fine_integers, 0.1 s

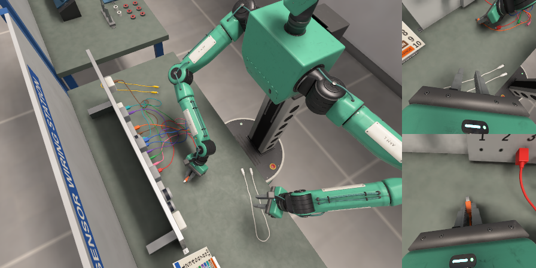R 577 136 19, 53 15 -83, 28 -96 1, 12. L 396 416 184, 37 -45 -81, -78 -63 -1, 27. Base. Camera 754 497 1216, -26 -40 -88, -87 49 3
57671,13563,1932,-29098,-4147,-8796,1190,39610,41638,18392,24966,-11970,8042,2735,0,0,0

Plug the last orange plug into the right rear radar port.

57257,13431,3341,-29073,-4149,-8819,0,39614,41647,18387,24966,-11970,8041,2735,10,6,1
